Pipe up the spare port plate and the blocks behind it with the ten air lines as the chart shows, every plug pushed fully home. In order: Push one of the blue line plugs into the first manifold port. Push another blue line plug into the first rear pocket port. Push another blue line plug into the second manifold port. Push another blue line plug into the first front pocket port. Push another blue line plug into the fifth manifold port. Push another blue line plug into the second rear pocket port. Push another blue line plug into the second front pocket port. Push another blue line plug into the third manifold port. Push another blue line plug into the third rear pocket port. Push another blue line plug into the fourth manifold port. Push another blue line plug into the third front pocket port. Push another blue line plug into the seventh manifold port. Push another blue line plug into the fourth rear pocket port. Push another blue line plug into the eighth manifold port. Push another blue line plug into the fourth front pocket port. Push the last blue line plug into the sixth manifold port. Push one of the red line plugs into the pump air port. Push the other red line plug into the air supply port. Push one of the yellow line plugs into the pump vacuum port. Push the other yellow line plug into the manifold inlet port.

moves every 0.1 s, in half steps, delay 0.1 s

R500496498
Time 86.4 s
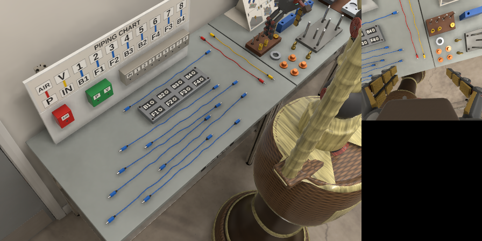C556 R613751530500600500588500548132e618607456

B500504500
B500513500
B501525500
B502537500
R491496491 B502548500
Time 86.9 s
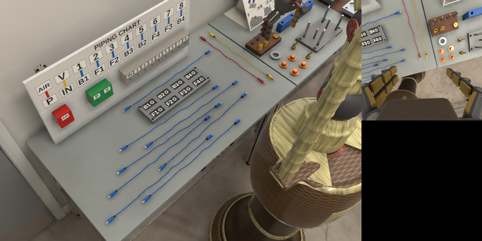C556 R607751527499600499588501548132e613607453

B502556500
B502561500
B502562500
B502560500
B502556500
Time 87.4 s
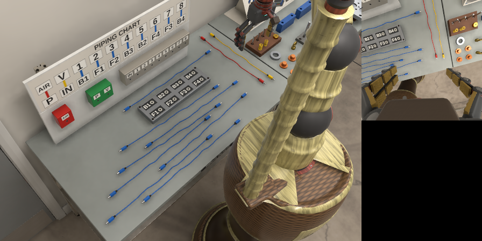C556 R576751511500600500588500548132e582607437

B501549501
B501540501
B501528500
B501515500
hold
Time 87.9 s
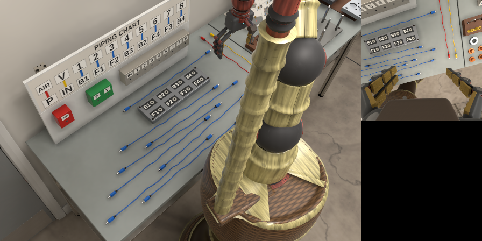C556 R559751502500600500588500548132e565608429

hold
hold
hold
hold
hold
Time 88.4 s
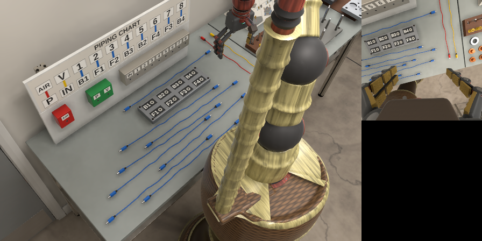C556 R560751503500600499588500548132e565607429

hold
hold
hold
R500500498
R500510496e498518506
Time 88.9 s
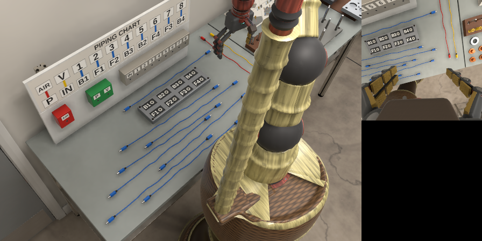C556 R560751503500600499588500548132e565607429

R500524496e498532506
R500538496e497544508
R498546498e497548510
R500550498e497550512
R500544498e497548508
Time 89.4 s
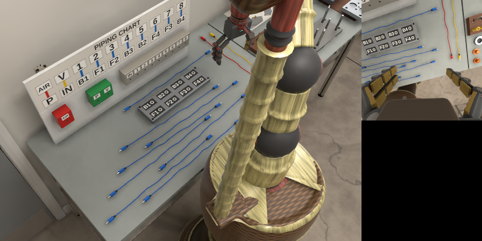C556 R560763503500600499588500548132e565618430

R500538498e498546504
R500540496e498546506
R500538496e498544506
R500536498e498544506
R500536498e498544504
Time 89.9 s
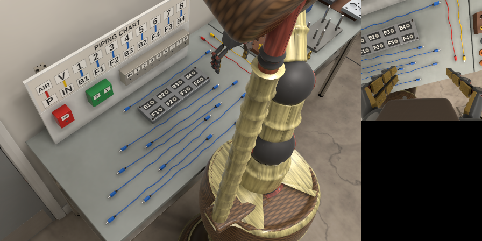C556 R560774503500600499588500548132e565629430

R500538498e498544506
R500538498e498544506
R500538498e498544506
R500536496e498544504
R500530498e498540502
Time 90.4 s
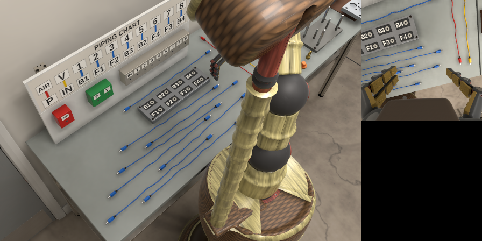C556 R560784503500600499588500548132e565638430

R500520498e498534498
R498508498
hold
R500496498
hold
